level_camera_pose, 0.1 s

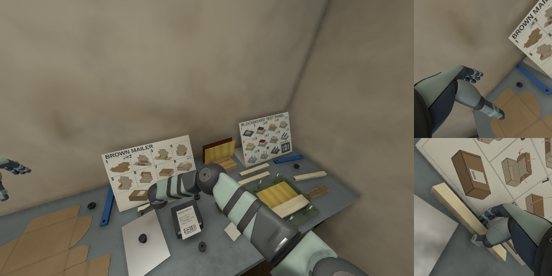R -237 697 372, 0 100 0, -39 0 92, 33, tips 12 16 105, 20 63 106, 6 61 105, -8 34 55. L -572 358 248, 0 100 0, 38 0 -93, 81, tips 13 10 103, 18 -89 104, 3 -89 105, -11 -90 102. Base. Head -22 37. Camera 716, 0 60 80, 100 0 0
R441674343500600500461500592033t500500500i500500500m500500500r500500500 L357589312500600500538500407081t500500500i500500500m500500500r500500500 B500500500 E500500

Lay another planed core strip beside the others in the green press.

R441674343500600500461500592030t500503500i500497500m500498500 L357590312500600500538500407081
